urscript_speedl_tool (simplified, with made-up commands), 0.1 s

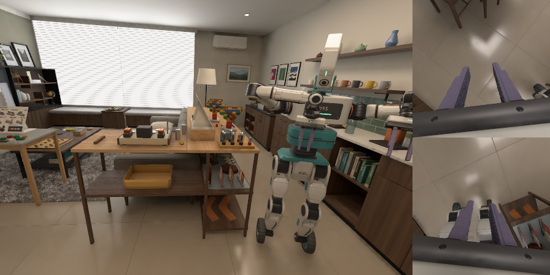R 536 329 906, 0 100 0, -90 0 44, 32. L 828 275 710, -26 91 -32, -77 0 63, 46. Base. Camera 517, 1 31 95, 100 -5 0

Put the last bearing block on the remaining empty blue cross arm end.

right: speedl(in_tool([-0.001, 0.004, -0.001, 0.00, 0.00, 0.00]), a=5)
right: rq_move(192)
left: speedl(in_tool([0.000, 0.000, 0.000, 0.00, 0.00, 0.00]), a=5)
left: rq_move(163)
set_base([0.278, -0.009, -0.40])
